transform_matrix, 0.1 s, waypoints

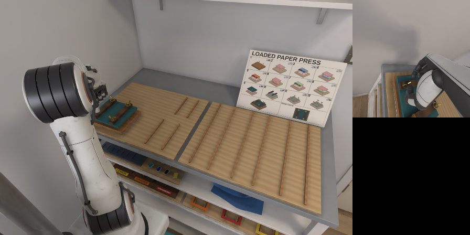R 448 421 103, 3 2 -100, 63 78 3, 14, tips 22 41 154, 25 92 157, 9 61 100, -14 57 86, -31 57 77. Base. Camera -102 -316 742, 66 36 -66, 44 -90 -5
matrix: -0.779 0.626 0.034 0.448 0.626 0.779 0.017 0.421 -0.016 0.034 -0.999 0.103; gripper: 0.014; thumb: 0.022 0.041 0.154; index: 0.025 0.092 0.157; middle: 0.009 0.061 0.100; ring: -0.014 0.057 0.086; little: -0.031 0.057 0.077
base: 0.000 0.000 0.000

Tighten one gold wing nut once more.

matrix: -0.980 0.200 0.013 0.505 0.201 0.979 0.034 0.423 -0.006 0.036 -0.999 0.118; thumb: 0.024 0.042 0.154; index: 0.024 0.092 0.157; middle: 0.009 0.061 0.104; ring: -0.014 0.057 0.093; little: -0.030 0.056 0.084
base: 0.000 0.000 -0.001
